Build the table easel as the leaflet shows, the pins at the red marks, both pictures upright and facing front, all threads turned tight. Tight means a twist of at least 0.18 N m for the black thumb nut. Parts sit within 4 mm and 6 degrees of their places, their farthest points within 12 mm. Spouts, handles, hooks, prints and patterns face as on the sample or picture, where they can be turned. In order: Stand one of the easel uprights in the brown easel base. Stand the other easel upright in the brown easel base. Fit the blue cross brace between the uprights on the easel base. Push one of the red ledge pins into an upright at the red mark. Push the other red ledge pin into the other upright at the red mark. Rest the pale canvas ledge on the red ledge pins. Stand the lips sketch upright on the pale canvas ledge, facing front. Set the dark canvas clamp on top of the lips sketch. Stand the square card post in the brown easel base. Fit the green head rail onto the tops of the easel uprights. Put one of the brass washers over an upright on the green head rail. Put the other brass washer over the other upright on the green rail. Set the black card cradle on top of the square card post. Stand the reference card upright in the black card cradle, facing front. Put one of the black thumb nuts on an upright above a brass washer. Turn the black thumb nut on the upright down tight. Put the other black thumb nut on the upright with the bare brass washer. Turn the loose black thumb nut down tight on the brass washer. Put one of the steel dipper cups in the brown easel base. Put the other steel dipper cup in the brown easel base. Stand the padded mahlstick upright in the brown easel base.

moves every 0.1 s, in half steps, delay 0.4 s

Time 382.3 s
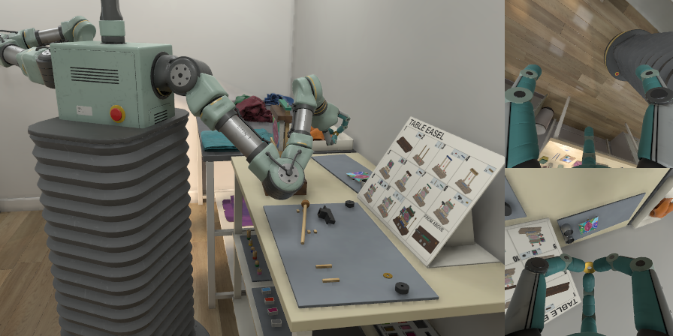C520 R570587587552563557513428568015t500485632i514508632m486508632e522601509 L349574650500600499595500467142t500582646i572459646m428459646e285531627

R439382584559448455500e470528588
R433390581555440456500e485512573
R423400577547434454500e508494554
R420410572538430455500e529476546
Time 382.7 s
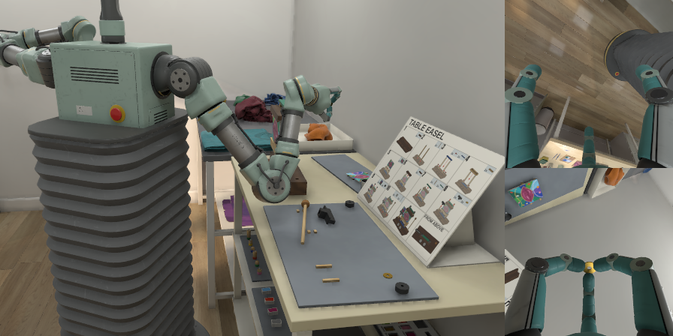C520 R566566602554524581486408536015t500485632i514508632m486508632e515612526 L349574650500600499595500467142t500582646i572459646m428459646e285531627

R417422567528428454500e548460538
R414434562519426452500e563444540
R413448557511424450500e575430540
R415462552500424448500e582414543
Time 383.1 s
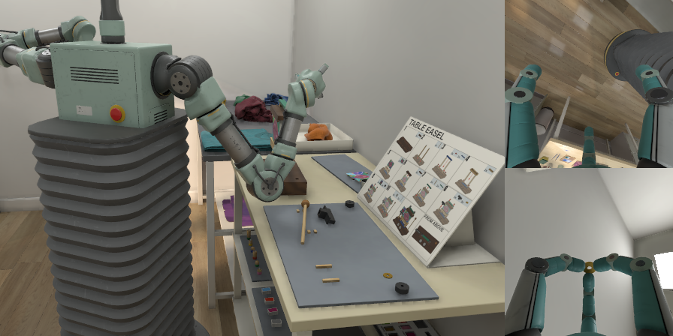C520 R555546617527486595458409499015t500485632i514508632m486508632e513615539 L349574650500600499595500467142t500582646i572459646m428459646e285531627

R419476547490426447500
R424488541482430445500
R431502537472434444500
R440514533465440442500
